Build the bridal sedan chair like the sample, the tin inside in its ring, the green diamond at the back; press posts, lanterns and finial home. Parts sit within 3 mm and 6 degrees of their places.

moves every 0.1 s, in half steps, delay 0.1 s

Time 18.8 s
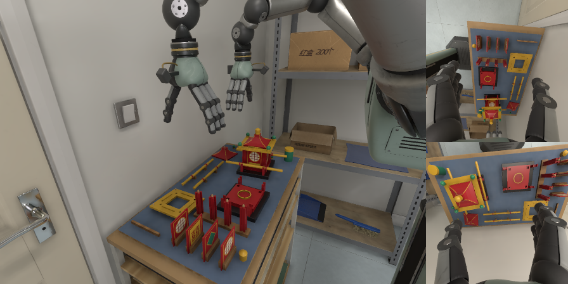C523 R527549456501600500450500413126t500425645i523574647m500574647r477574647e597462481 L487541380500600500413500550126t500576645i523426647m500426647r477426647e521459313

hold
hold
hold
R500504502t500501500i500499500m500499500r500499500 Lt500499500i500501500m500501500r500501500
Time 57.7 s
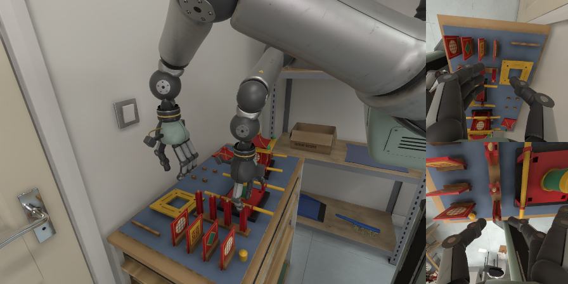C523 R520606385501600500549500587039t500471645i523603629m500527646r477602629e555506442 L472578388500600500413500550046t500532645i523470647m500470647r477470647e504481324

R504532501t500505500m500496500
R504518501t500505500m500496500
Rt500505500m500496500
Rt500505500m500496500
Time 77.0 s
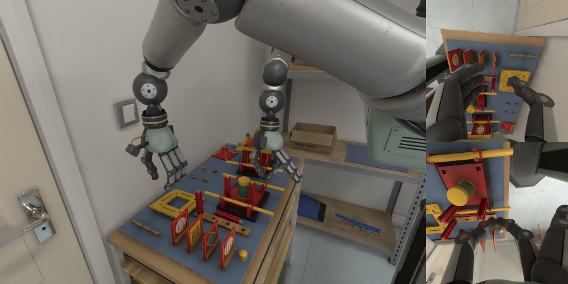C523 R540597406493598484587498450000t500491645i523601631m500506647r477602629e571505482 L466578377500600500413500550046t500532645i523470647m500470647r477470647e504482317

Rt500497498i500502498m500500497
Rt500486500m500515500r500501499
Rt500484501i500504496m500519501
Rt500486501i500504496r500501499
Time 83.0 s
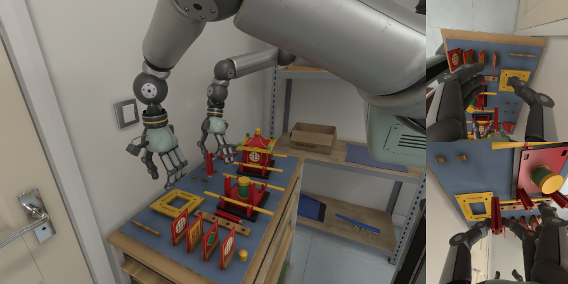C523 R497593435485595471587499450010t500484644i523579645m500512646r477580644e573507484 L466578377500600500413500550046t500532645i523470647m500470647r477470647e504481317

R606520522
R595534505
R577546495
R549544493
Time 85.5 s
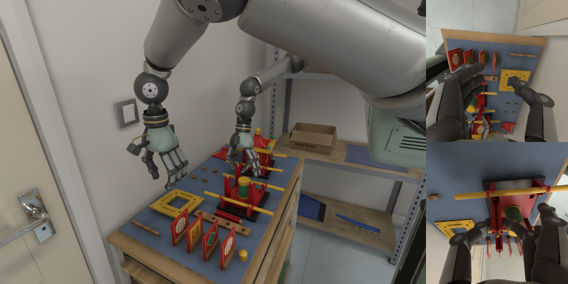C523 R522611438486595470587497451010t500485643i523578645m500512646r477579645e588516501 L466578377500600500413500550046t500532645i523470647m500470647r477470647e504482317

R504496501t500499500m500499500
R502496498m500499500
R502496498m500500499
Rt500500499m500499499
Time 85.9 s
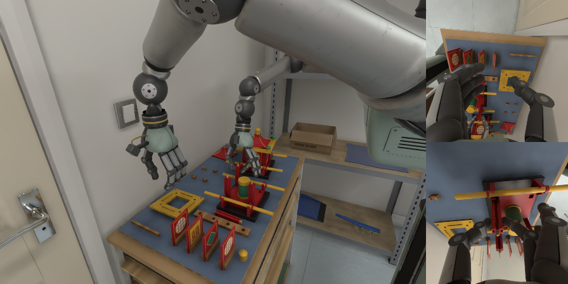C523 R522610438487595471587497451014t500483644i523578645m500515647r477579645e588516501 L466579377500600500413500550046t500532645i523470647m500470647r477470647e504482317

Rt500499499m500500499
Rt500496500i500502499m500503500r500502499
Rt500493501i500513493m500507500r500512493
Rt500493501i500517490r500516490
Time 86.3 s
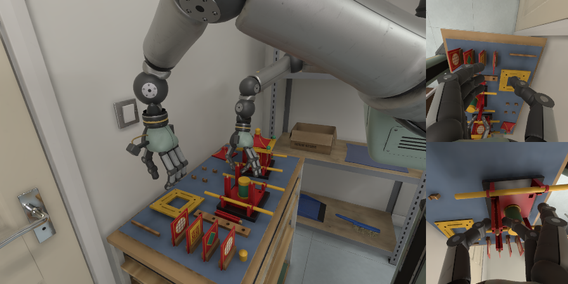C523 R522610438487595471587497451018t500481644i523579645m500517647r477580644e588516501 L466578377500600500413500550046t500532645i523470647m500470647r477470647e504482316

R508498510t500496501i500517489m500503500r500517488
R513498524t500500501i500511492r500512491
R517500535i500508493r500508494
R520500539i500505495e525492518
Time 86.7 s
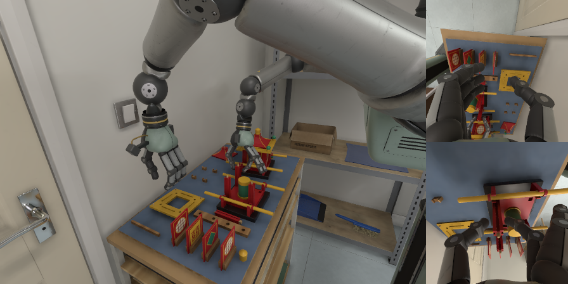C523 R523610441487595471587497451028t500476645i523597634m500521647r477597633e590516502 L466578377500600500413500550046t500532645i523470647m500470647r477470647e504482316

R520498539i500504497r500503498
R517498535
R512498521r500501499
R506498508
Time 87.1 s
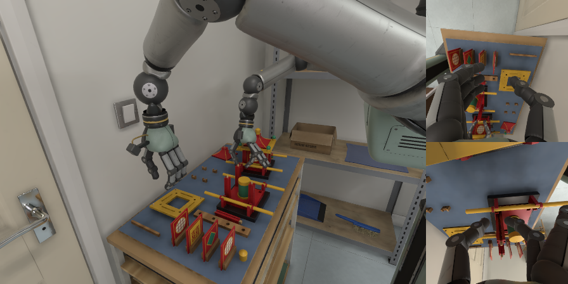C523 R527610450487595471587497451026t500477645i523603629m500521647r477603629e596514506 L466578377500600500413500550046t500532645i523470647m500470647r477470647e504482317

hold
Rr500503498
hold
Rr500502498
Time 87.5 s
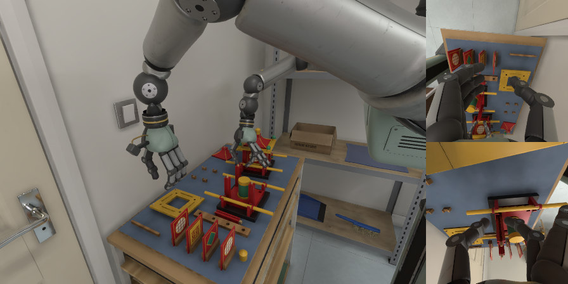C523 R527610450487595471587497451026t500477645i523602629m500521647r477601630e596514506 L466578377500600500413500550046t500532645i523470647m500470647r477470647e504482317

Lt500501500i500499500m500499500r500499500
Lt500508503i500489502m500491502r500489502
Lt500523504i500463501m500477503r500463501
Lt500534502i500447494m500465501r500447494
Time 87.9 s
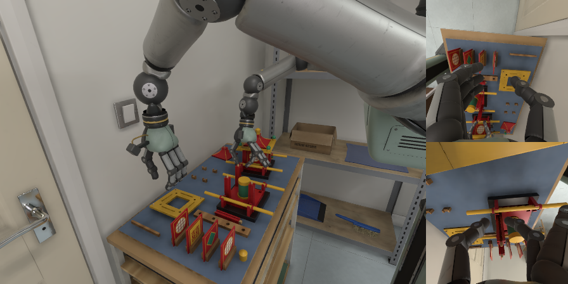C523 R527610450487595471587497451026t500477645i523602629m500521647r477603629e596514506 L466578377500600500413500550054t500536646i523463648m500465648r477463648e504482317

Lt500536498i500449487m500466498r500449487
Lt500526496i500462482r500462482
hold
Li500489491r500489491
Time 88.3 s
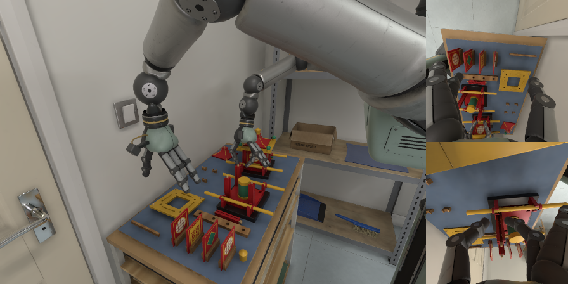C523 R527610450487595471587497451026t500477645i523602629m500521647r477603629e596514506 L466578377500600500413500550126t500572647i523405635m500428647r477405635e504482317

hold
R502494500 L508500502t500501499
R504478501 L521506509i500497497r500497497
R514458501502500498500 L537514519
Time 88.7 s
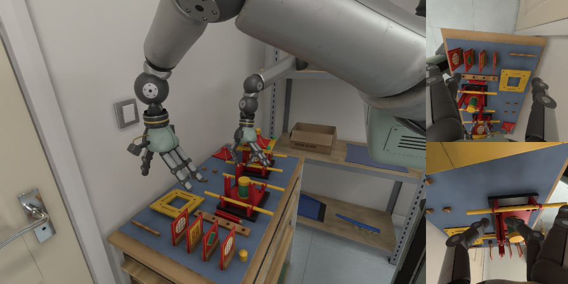C523 R527609450487595471587497451026t500477645i523602629m500521647r477603629e596514506 L467579377500600500413500550126t500575645i523400631m500427647r477400631e504482317

R534438504 L559524530502500498500
R555428511505500497500 L577534540505502497500
R575432521509500496500 L584544544505502497500e483538511
R587440532512500494500 L586550544507502495500e481546512
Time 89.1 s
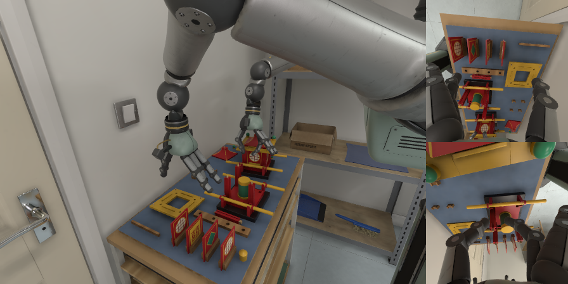C523 R535596452488596474587497451026t500477645i523602629m500521647r477603629e602507509 L480585385501600502414500550126t500575645i523399631m500427647r477400631e503484317

R591452543514500493500 L586556544510500494500
R586464555514500493500e566470515 L580560543510502494500
R581476568514500493500e573472515 L575570540507502495500
R576484579514500491500e572470510 L566574536507502495500
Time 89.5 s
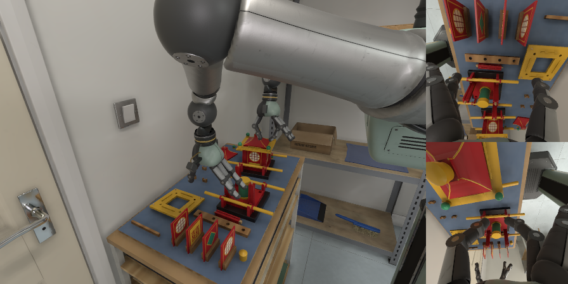C523 R554586463492598484587499451026t500477645i523602629m500521647r477603629e618500513 L498598394505600508414501551126t500575645i523400631m500427647r477400631e499493321

R564492589514500491500e562476506 L555580527507502495500
R550498594514500493500e551482501 L537576517
R536506601514500493500e539490501 L521560509
R524514602514500493500e524504503 L508538502
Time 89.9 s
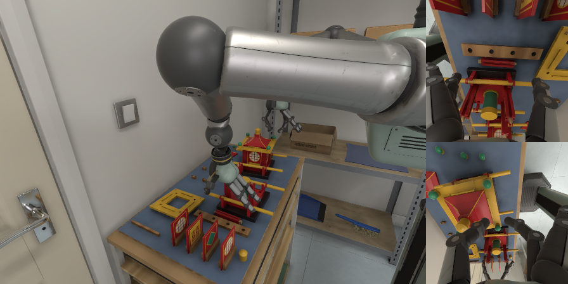C523 R567585483497600494587499451026t500477645i523602629m500521647r477603629e633495515 L509615400508599511415501552126t500575645i523400631m500427647r477400631e496504328

R512522597512500494500e513512505 L502518498
R505526583507500497500e505512503
R502528556
R500522527
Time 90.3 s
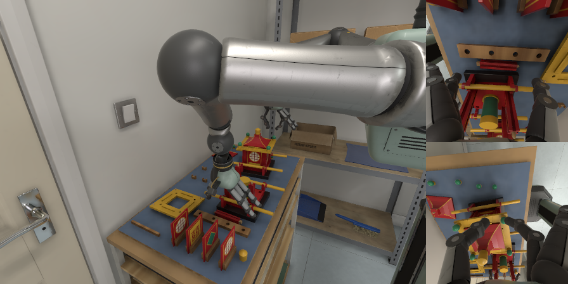C523 R569591503500600499587499451026t500477645i523602629m500521647r477603629e638497516 L509619401508599511415501552126t500575645i523400631m500427647r477400631e496507330

R498512508
hold
hold
hold
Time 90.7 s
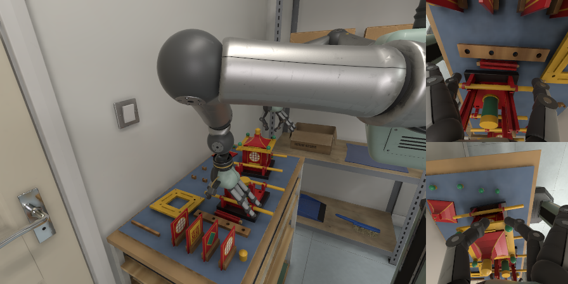C523 R569593506500600500587500451026t500477645i523602629m500521647r477603629e638498516 L509619400508599511415501552126t500575645i523400631m500427647r477400631e496507330

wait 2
R499496496 L498498498
L499498496
hold
R501498496
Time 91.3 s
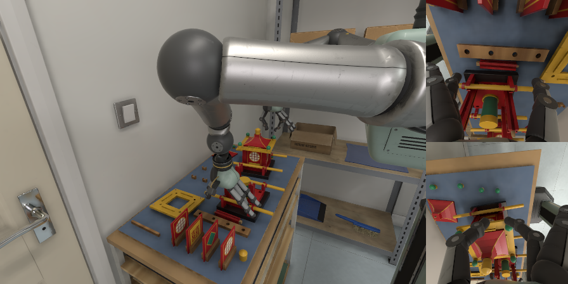C523 R569593505500600500587500451026t500477645i523602629m500521647r477603629e637498516 L509619400508599511415501552126t500575645i523400631m500427647r477400631e496507329

hold
Lt500499500i500498498r500498498
L502508498t500496500m500503500
L502522498500500498500t500495502m500508502
L503534497t500483505i500501500m500526506r500501500
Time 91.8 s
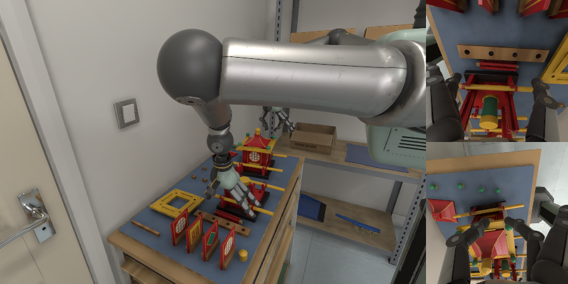C523 R568593505500600500587500451026t500477645i523602629m500521647r477603629e637498516 L509619400508599511415501552126t500574645i523400632m500427647r477400632e496507329

L503540497500500498500t500499500i500497497m500500499r500497497
L502538498t500492502i500498498m500510502r500498498
L502534500t500506497i500495495m500488496r500495495
L502528500i500497498r500497498e499530506
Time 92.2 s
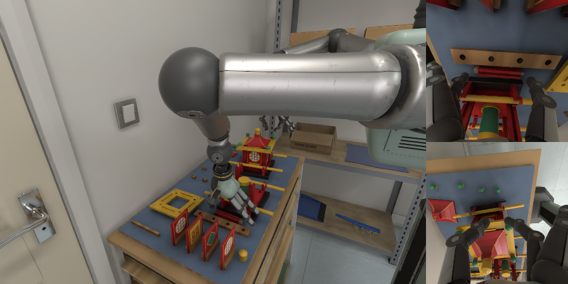C523 R568593505500600500587500451026t500477645i523602629m500521647r477603629e637498516 L509627400509599511415502552109t500566647i523402634m500439650r477402634e495513331

L504526499e498536500
L502518498i500496496r500496496
Lr500497497
L500500498
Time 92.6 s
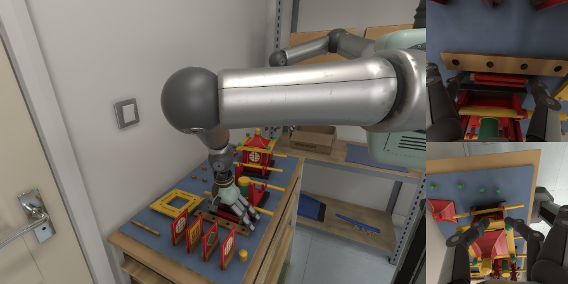C523 R568593505500600500587500451026t500477645i523602629m500521647r477603629e637498516 L510633401509599511415502552122t500570645i523400631m500431647r477400631e495519331

Lt500501500
Lt500499500
Lt500495500m500503500
Lm500504500
Lt500495500m500504500
Lm500504500
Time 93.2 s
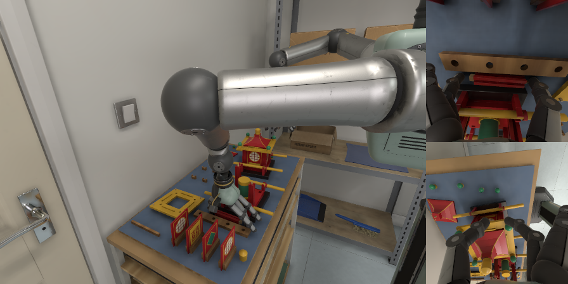C523 R568593505500600500587500451026t500477645i523602629m500521647r477603629e637498516 L510633401509599511415502552117t500568645i523398629m500433647r477398629e495519331

Lt500497500m500504499
Lt500497500m500504499
Lt500497500m500504500
Lt500496500m500505500
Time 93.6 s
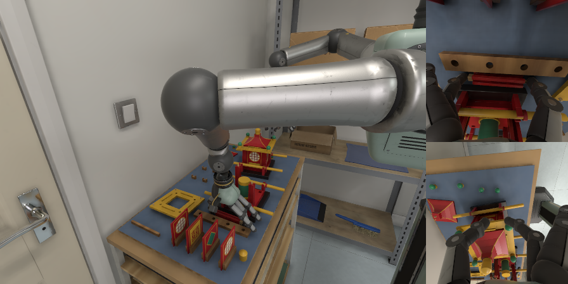C523 R568593505500600500587500451026t500477645i523602629m500521647r477603629e637498516 L510633401509599511415502552109t500565645i523398629m500439646r477398629e495519331

Lt500496500m500506500
Lt500499501m500503501
Lt500496502i500502502m500508502r500502502
Lt500492502i500505504m500513502r500506505
Li500506505
Lt500491501i500506505m500513501r500506505
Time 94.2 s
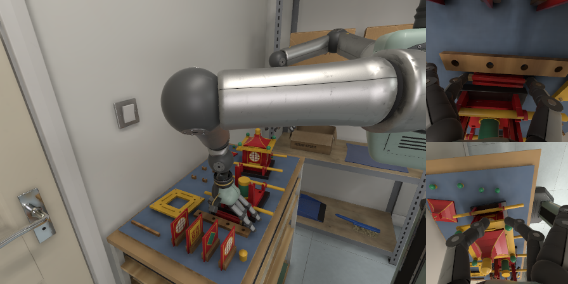C523 R568593505500600500587500451026t500477645i523602629m500521647r477603629e637498516 L510633400509599511415502552105t500564645i523399631m500442647r477400631e495519331

Li500506505r500506505
Li500507505r500507505
Li500507504r500507505
Li500507504r500507504
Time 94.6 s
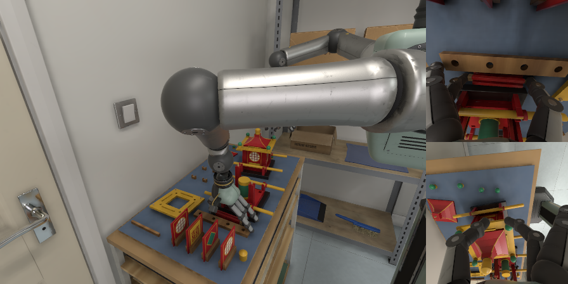C523 R568593505500600500587500451026t500477645i523602629m500521647r477603629e637498516 L510633400509599511415502552104t500563645i523407637m500442647r477408638e495519331

Li500507504r500506504
hold
Li500507504r500506503
Lr500503502
hold
Li500507504r500504502
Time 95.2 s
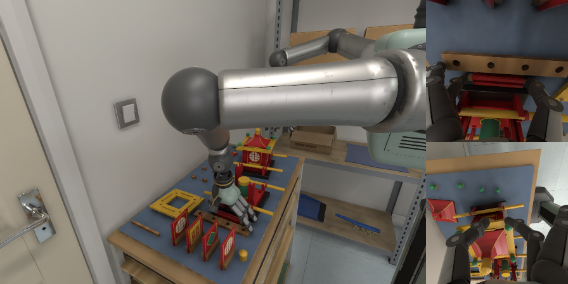C523 R569593505500600500587500451026t500477645i523602629m500521647r477603629e637498516 L510633400510599511415503552104t500563645i523410638m500442647r477413641e495519331

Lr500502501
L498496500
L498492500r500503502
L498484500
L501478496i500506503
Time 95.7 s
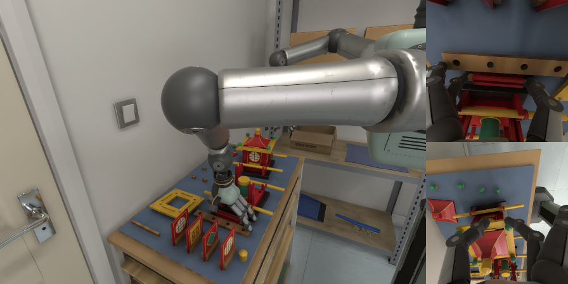C523 R568593505500600500587500451026t500477645i523602629m500521647r477603629e637498516 L509633400509599511415502552104t500563645i523412639m500442647r477414642e495518331

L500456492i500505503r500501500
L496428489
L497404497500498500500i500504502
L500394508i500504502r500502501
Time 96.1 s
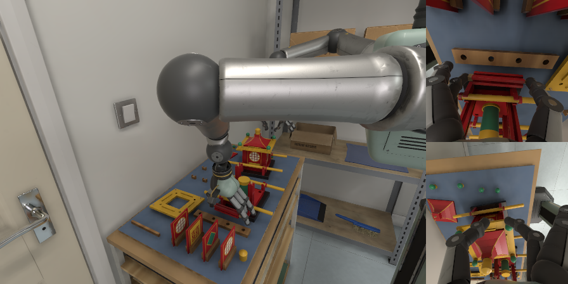C523 R568593505500600500587500451026t500477645i523602629m500521647r477603629e637498516 L509623399509599511415502552104t500563645i523418643m500442647r477417643e495513327

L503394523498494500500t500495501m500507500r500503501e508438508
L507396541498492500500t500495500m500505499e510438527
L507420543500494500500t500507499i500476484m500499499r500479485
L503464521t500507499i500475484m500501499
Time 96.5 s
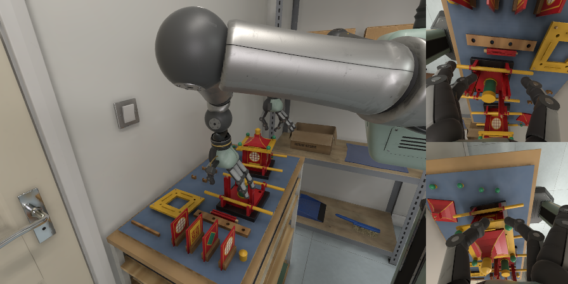C523 R568593505500600500587500451026t500477645i523602629m500521647r477603629e637498516 L509603403508599511413502549082t500555646i523422645m500455648r477419644e497500328

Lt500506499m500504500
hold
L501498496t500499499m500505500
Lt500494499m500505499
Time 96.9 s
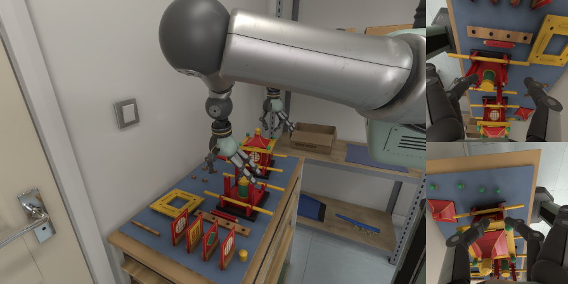C523 R568593505500600500587500451026t500477645i523602629m500521647r477603629e637498516 L509595408508599511412502548085t500561646i523398630m500458647r477399630e498497330

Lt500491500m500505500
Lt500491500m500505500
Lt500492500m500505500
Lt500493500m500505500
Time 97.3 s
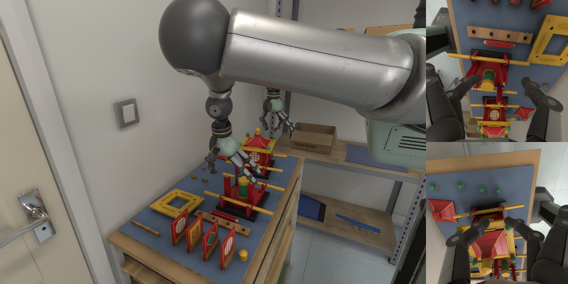C523 R568593505500600500587500451026t500477645i523602629m500521647r477603629e637498516 L509595407508599511412502548074t500555645i523397629m500464647r477398629e498497330

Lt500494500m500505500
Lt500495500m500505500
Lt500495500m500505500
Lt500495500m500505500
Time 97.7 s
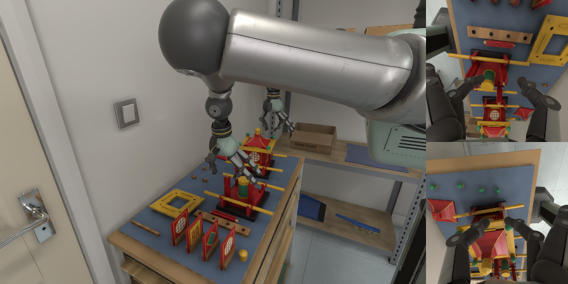C523 R568593505500600500587500451026t500477645i523602629m500521647r477603629e637498516 L509595407508599511412502548059t500547645i523397629m500470647r477398629e498497330

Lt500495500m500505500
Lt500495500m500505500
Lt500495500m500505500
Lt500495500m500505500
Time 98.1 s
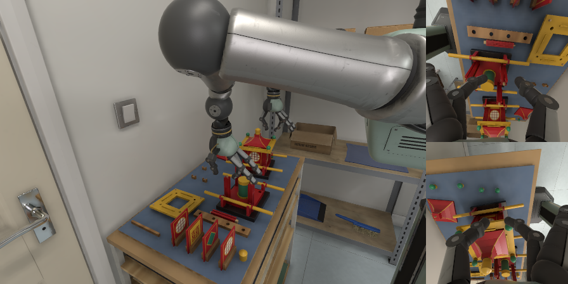C523 R568593505500600500587500451026t500477645i523602629m500521647r477603629e637498516 L509595407508599511412502548048t500542645i523397629m500476647r477398629e498497330

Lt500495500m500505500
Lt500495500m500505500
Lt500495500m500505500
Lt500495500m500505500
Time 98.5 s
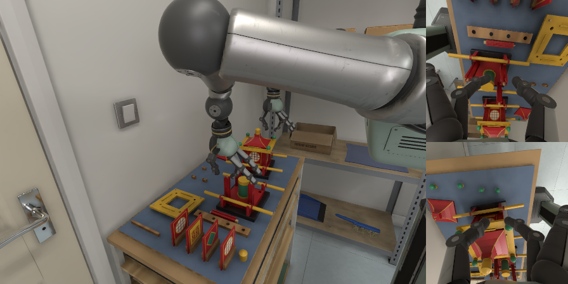C523 R568593505500600500587500451026t500477645i523602629m500521647r477603629e637498516 L509595407508599511412502548038t500537645i523397629m500482647r477398629e498497330

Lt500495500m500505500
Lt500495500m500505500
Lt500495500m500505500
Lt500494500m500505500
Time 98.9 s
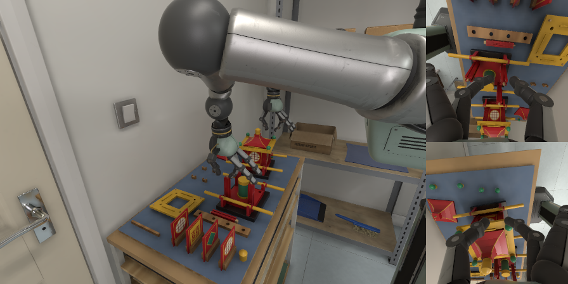C523 R568593505500600500587500451026t500477645i523602629m500521647r477603629e637498516 L509595407508599511412502548027t500531645i523397629m500487647r477398629e498497330

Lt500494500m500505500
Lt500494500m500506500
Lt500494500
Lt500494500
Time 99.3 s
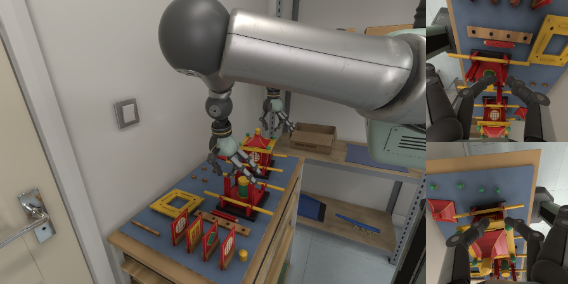C523 R568593505500600500587500451026t500477645i523602629m500521647r477603629e637498516 L509595407508599511412502548015t500525645i523397629m500493647r477398629e498497330

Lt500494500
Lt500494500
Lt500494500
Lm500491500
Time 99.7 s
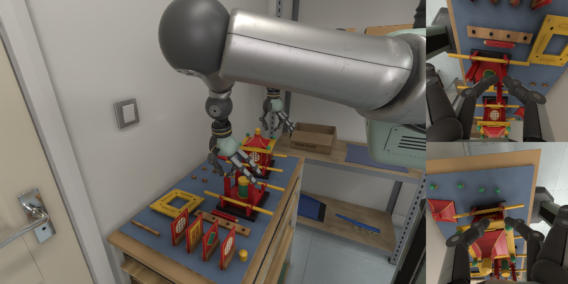C523 R568593505500600500587500451026t500477645i523602629m500521647r477603629e637498516 L509595407508599511412502548006t500519645i523397629m500496647r477398629e498497330

Lt500501500m500488500
Lt500506500m500485500
Lt500510500m500486500
Lt500511500m500487500
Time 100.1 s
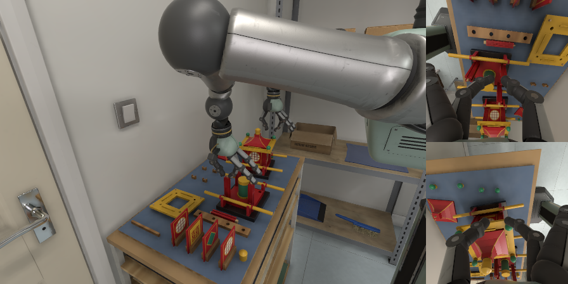C523 R568593505500600500587500451026t500477645i523602629m500521647r477603629e637498516 L509595407508599511412502548014t500517645i523397629m500486647r477398629e498497330

Lt500512500m500488500
Lt500512500m500488500
Lt500513500m500488500
Lt500513500m500488500
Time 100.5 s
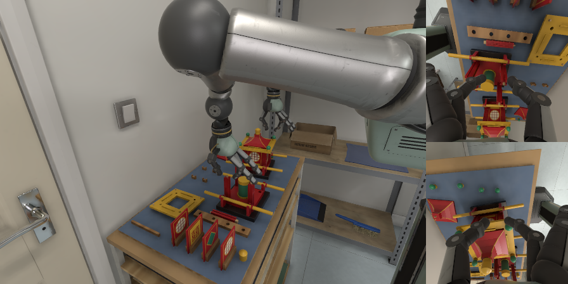C523 R568593505500600500587500451026t500477645i523602629m500521647r477603629e637498516 L509595407508599511412502548042t500530645i523397629m500471647r477398629e498497330

Lt500513500m500488500
L502508492t500513500m500488500
L501522486t500513500m500488500
L501542480502504502500t500513500m500488500
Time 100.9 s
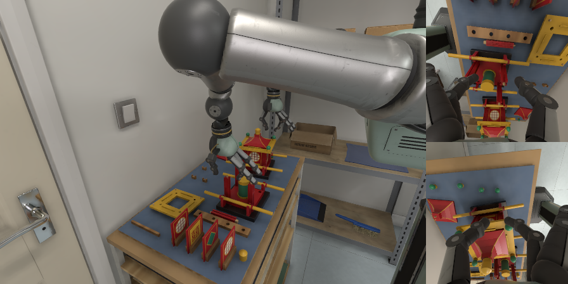C523 R568593505500600500587500451026t500477645i523602629m500521647r477603629e637498516 L509596407508599511412502548070t500544646i523397629m500457647r477398629e497498329

L500560473503508505500t500512499m500488499
L500572473505510507500t500512499m500489499
L501572478505510507500t500512500m500489500
L502562482503508505500t500513500m500488500
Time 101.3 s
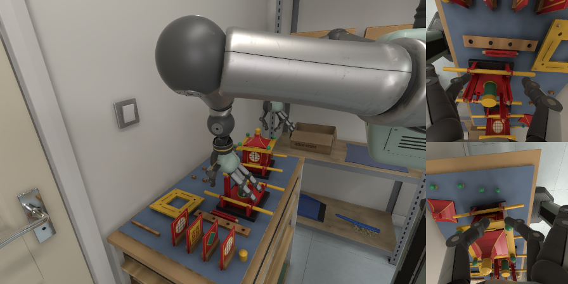C523 R568593505500600500587500451026t500477645i523602629m500521647r477603629e637498516 L509608403506599513414498552098t500558645i523397629m500443647r477398629e496505327

L500542492t500513500m500491501e497520503
L501522496t500508500m500492500
Lm500495500
hold
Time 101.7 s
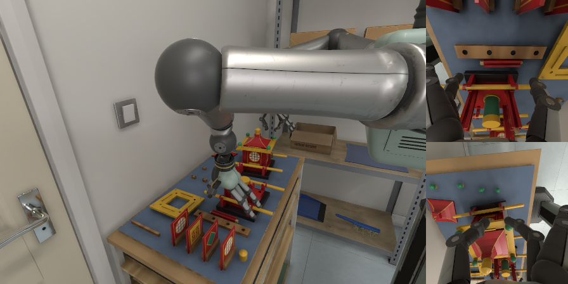C523 R568593505500600500587500451026t500477645i523602629m500521647r477603629e637498516 L509618401504599514416496555125t500572645i523397629m500429647r477398629e495510327

Lt500502500
Lt500503500
L500510498
L500524498
L501534496
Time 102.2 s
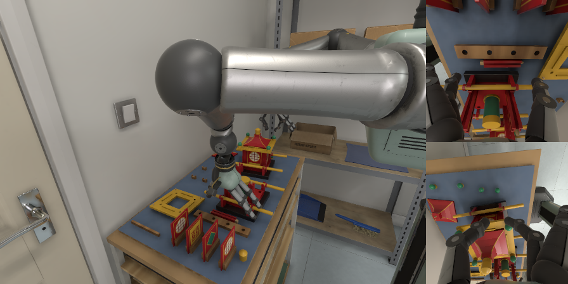C523 R568593505500600500587500451026t500477645i523602629m500521647r477603629e637498516 L509619401504599514416496555126t500576645i523397629m500426647r477398629e495511327

L501538496
L500536498
L500530498
L501526496
